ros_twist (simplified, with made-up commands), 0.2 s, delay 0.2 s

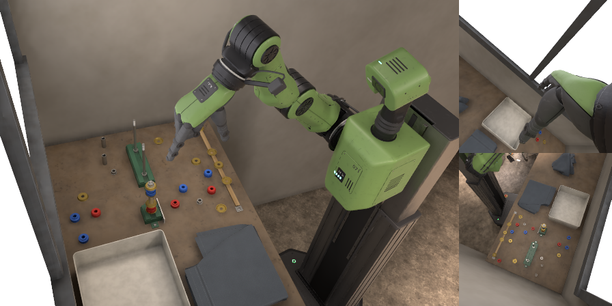R 598 -32 1476, 0 0 -100, 100 0 0, 72, tips 15 -12 123, 15 105 124, 6 44 74, -10 40 66. Base. Camera 924 476 2109, -43 -54 -73, -85 52 11

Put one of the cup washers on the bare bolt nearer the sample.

twist: {linear: {x: 0.000, y: 0.000, z: 0.000}, angular: {x: 0.00, y: 0.00, z: 0.00}}
gripper: {position: 0.071}
thumb: {thumb_x: 0.000, thumb_y: 0.000, thumb_z: 0.000}
index: {index_x: 0.000, index_y: 0.000, index_z: 0.000}
middle: {middle_x: 0.000, middle_y: 0.000, middle_z: 0.000}
ring: {ring_x: 0.000, ring_y: 0.000, ring_z: 0.000}
cmd_vel: {linear: {x: 0.000, y: 0.000}, angular: {z: -0.51}}
